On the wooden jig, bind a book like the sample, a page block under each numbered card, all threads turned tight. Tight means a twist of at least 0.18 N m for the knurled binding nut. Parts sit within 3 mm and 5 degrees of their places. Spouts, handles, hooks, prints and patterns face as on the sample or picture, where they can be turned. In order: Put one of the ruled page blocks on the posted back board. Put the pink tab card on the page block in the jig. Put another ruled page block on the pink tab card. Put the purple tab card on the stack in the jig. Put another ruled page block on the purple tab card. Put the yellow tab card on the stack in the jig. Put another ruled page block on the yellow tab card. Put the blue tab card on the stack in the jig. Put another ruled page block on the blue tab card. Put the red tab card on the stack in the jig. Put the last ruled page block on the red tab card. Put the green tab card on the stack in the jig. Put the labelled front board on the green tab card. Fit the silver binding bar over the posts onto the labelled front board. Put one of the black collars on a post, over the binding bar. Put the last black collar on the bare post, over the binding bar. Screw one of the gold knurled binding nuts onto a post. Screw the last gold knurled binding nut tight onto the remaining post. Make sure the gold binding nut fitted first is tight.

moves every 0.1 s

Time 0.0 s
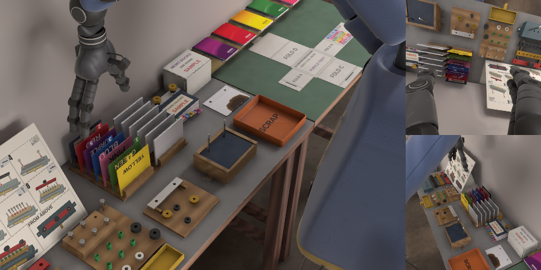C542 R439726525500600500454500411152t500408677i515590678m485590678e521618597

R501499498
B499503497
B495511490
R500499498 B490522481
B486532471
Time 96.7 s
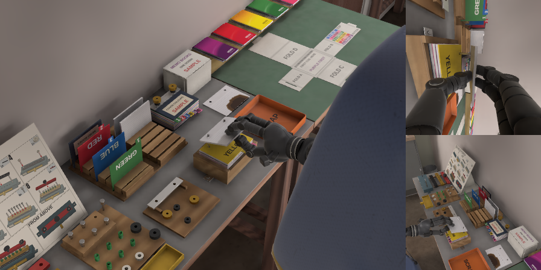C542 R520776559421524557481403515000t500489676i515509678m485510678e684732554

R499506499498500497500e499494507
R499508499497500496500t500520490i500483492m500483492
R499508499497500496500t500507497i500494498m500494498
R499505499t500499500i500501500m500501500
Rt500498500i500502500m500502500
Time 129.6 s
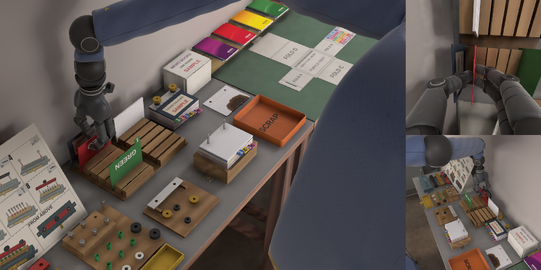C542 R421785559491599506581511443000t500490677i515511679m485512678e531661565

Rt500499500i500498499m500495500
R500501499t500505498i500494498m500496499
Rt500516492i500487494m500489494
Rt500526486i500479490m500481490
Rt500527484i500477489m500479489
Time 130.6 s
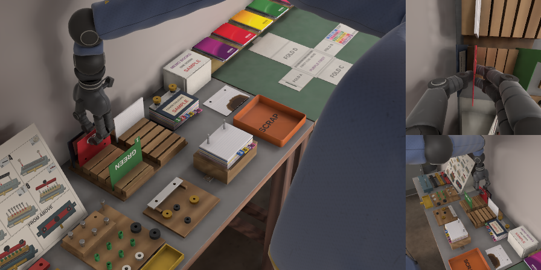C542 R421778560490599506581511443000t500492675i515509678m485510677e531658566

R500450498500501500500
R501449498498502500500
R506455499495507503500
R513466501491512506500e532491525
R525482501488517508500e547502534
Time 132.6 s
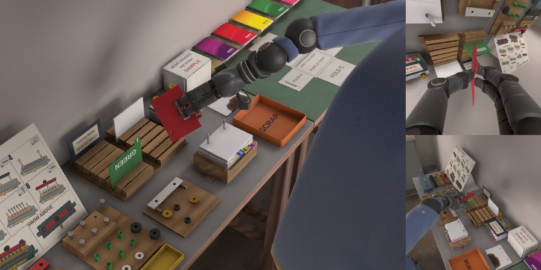C542 R488755559416554493470443424000t500492675i515509678m485510677e663693587

R544503495483525514500
R543504496483525514500
R541505496483525514500e549513468
R539507496483525513500
R538508496484525513500
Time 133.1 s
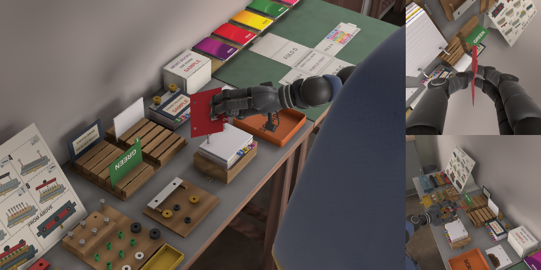C542 R507756559408537515460419458000t500492675i515509678m485510677e691700572

R533512496483526514500
R528515496482527514500
R520517495483527514500
R512519496484526513500
R505520496487522510500e482553472
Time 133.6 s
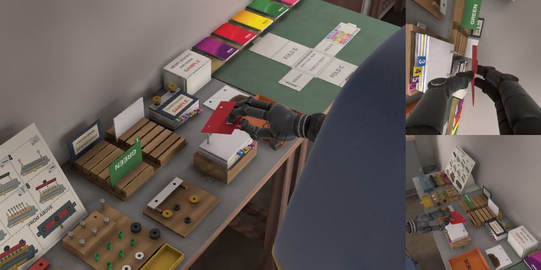C542 R520764559416526548474404506000t500492675i515509678m485510677e695720557

R501519497491516507500
R500516498495510504500
R500510498498505502500
R500505498
R500502498500501500500
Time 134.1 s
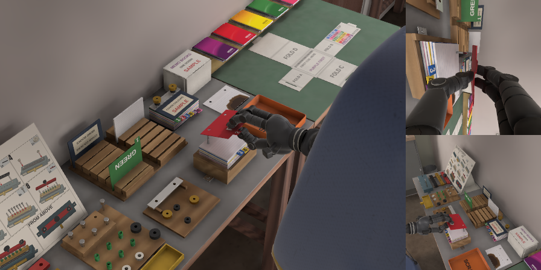C542 R521770559421525556480403515000t500492675i515509678m485510677e690733550

hold
hold
hold
R500499498
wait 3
R499501499
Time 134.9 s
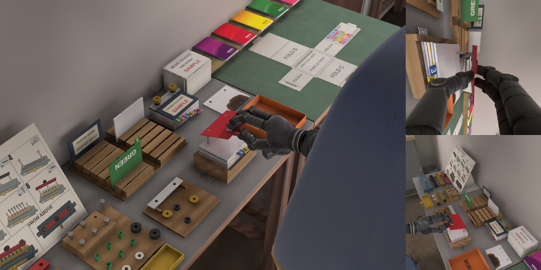C542 R521770559421525556480403515000t500492675i515509678m485510677e690733550

R499503499
R499504499
R499505499t500525486m500478489
R499506499
R499508498
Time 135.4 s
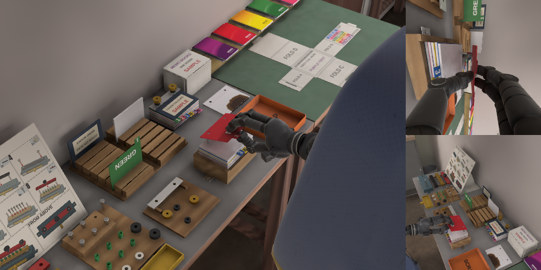C542 R520773559421525556480403515000t500492676i515509678m485510677e689734549

R499508498
R500508499499500500500
R499507499498500498500
R499507499497500495500
hold
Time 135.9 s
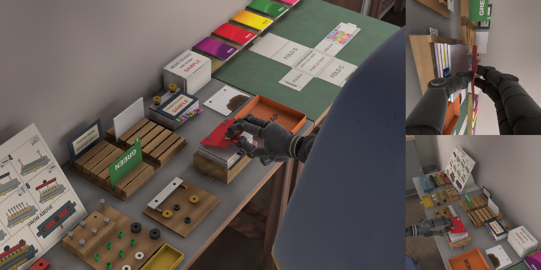C542 R520778559422530555476405518000t500492676i515509678m485510677e689735549

R499500499
R500499499
hold
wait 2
R500499498t500513494i500488495m500489495
R500500498t500499500i500499500m500499500
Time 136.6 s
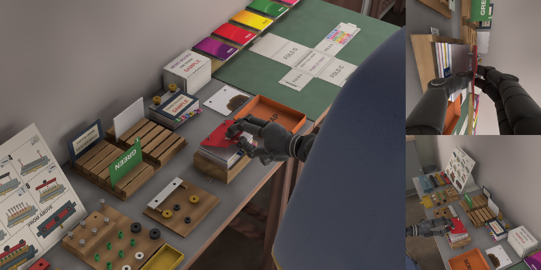C542 R520778559422531555476405518000t500491676i515510678m485510678e689734549

Rt500499500i500501500m500501500
Rt500498500i500503500m500503500
Rt500497499i500504499m500504499
Rt500494500i500505500m500505500
Rt500494500i500504500
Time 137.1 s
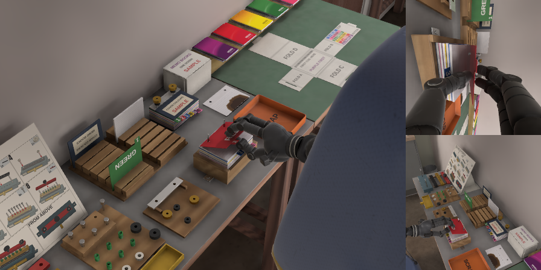C542 R520779559422531555476405518007t500485676i515515678m485515678e689734549

Rt500496501m500502501
hold
hold
R502499497
R504500495
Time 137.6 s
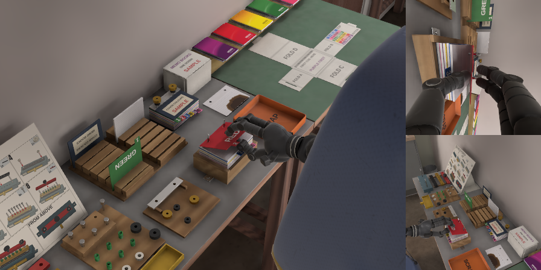C542 R521779559422531555476405518012t500482677i515516678m485517678e689734549

R509501491e507495499
R514501488e510494498
R518501486
R519500485
R517497487501498499500
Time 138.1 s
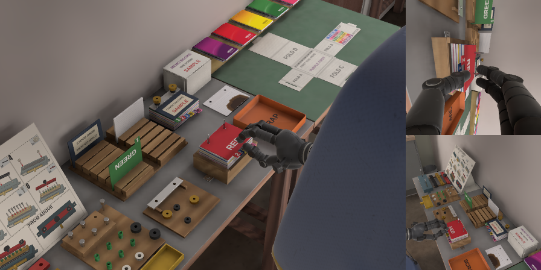C542 R529780553422531555475405518012t500482677i515516678m485517678e694733547

R512493490503496498500
R507487495507490495500
R502480498511483492500
R496475503515477489500
R490475506517474488500
